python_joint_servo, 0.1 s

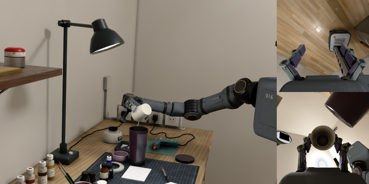R joints 28 55 61 138 -98 -115, 526 -388 235, 27 96 -1, -80 22 -56, 62. L joints -1 135 118 132 -70 21, 402 337 235, 0 0 -100, 0 -100 0, 106. Torso joints 573. Camera 1303 909 612, -50 -85 -19, -87 50 6
right.servo_j([0.482, 0.956, 1.069, 2.409, -1.710, -2.012])
right.gripper.move(0.062)
left.servo_j([-0.011, 2.365, 2.061, 2.297, -1.217, 0.360])
left.gripper.move(0.106)
torso.move(0.573)

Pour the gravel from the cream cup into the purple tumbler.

right.servo_j([0.531, 1.088, 1.059, 2.274, -1.755, -1.978])
right.gripper.move(0.058)
left.servo_j([-0.010, 2.364, 2.062, 2.296, -1.218, 0.360])
